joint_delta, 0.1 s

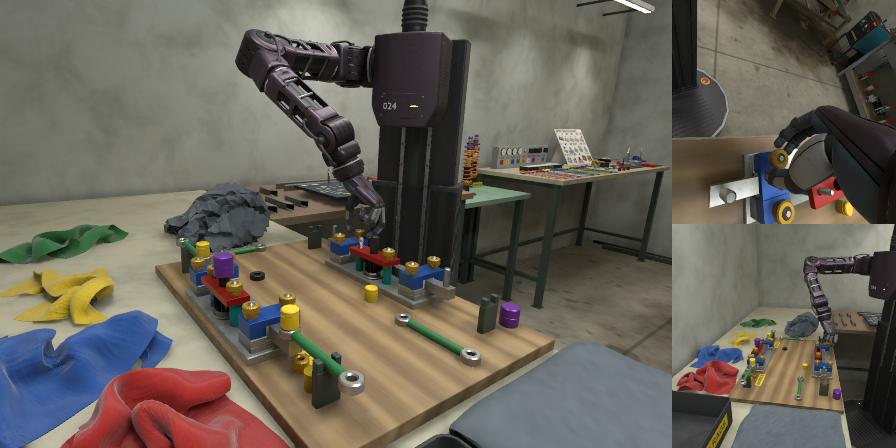R joints 92 21 -128 103 103 -33 -41, 390 2 90, 7 -20 -98, -33 92 -21, 25, tips 13 20 104, 20 58 105, 5 58 105, -8 34 55, -18 33 49. Torso joints 738. Base. Camera 1180 297 319, -89 -39 -25, -41 91 3

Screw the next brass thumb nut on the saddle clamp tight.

R451487579435582331171499t500500500i500499500m500500500r500500501l500500500 T499 B500500500
